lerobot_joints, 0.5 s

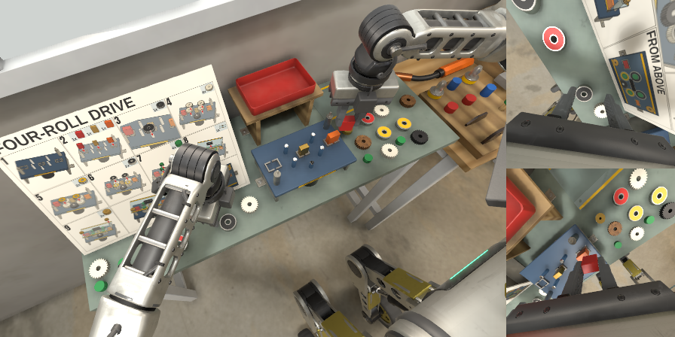R joints 105 27 -85 95 -76 100 -79, 431 -81 145, 0 -1 -100, -52 -86 1, 27. L joints 101 57 -95 107 96 -92 95, 429 258 61, 0 0 -100, 72 -70 0, 52. Torso joints 324. Camera 211 267 624, 42 -20 -89, -51 -86 -4
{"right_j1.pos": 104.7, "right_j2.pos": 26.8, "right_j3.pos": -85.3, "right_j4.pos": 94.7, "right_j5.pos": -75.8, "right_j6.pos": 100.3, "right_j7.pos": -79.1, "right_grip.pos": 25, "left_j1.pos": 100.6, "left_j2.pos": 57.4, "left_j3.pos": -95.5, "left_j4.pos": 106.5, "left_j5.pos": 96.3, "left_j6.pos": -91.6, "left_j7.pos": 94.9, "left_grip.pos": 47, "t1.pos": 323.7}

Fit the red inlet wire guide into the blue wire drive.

{"right_j1.pos": 103.8, "right_j2.pos": 3.4, "right_j3.pos": -84.6, "right_j4.pos": 72.9, "right_j5.pos": -78.4, "right_j6.pos": 99.6, "right_j7.pos": -95.6, "right_grip.pos": 0, "left_j1.pos": 99.0, "left_j2.pos": 61.0, "left_j3.pos": -96.2, "left_j4.pos": 106.7, "left_j5.pos": 94.3, "left_j6.pos": -90.3, "left_j7.pos": 87.6, "left_grip.pos": 47, "t1.pos": 323.4}
